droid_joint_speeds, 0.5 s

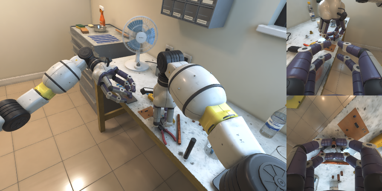R joints 95 23 -84 72 -92 100 -155, 848 -216 14, 2 -5 -100, 92 39 0, 6, tips 29 -16 210, 29 15 210, -29 10 208, -29 -9 208. L joints 62 8 -20 61 -87 93 -152, 862 -1 91, -13 -93 -34, -99 14 0, 22, tips 29 24 234, 29 -24 234, -29 -24 234, -29 23 234. Torso joints 425. Camera 258 -344 602, 74 31 -59, 45 -89 10

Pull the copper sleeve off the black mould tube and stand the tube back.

[0.05, 0.03, 0.09, 0.03, 0.05, -0.03, 0.11, 1.00, 0.000, 0.000, 0.000, 0.000, 0.000, 0.000, 0.000, 0.000, 0.000, 0.000, 0.000, 0.000, -0.21, 0.01, 0.04, 0.50, -0.11, -0.33, 0.20, 0.89, 0.000, 0.000, 0.000, 0.000, 0.000, 0.000, 0.000, 0.000, 0.000, 0.000, 0.000, 0.000, 0.000]
